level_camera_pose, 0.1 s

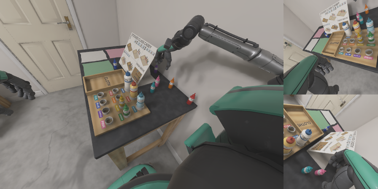R 133 255 488, 14 98 11, -62 0 78, 52, tips 15 13 124, 21 80 126, 4 80 125, -13 81 122, -28 83 109. L -347 239 176, 0 100 1, -18 1 -98, 42, tips 15 -18 125, 22 -75 126, 4 -75 125, -12 -75 122, -28 -78 109. Base. Head -35 40. Camera 485, 5 71 70, 100 -7 0
R533564372514598511438500578052t500500500i500500500m500500500r500500500l500500500 L413560294500600501482501402042t500500500i500500500m500500500r500500500l500500500 B500500500 E500500

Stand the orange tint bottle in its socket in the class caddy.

R543564378516598513438500578052l501500500
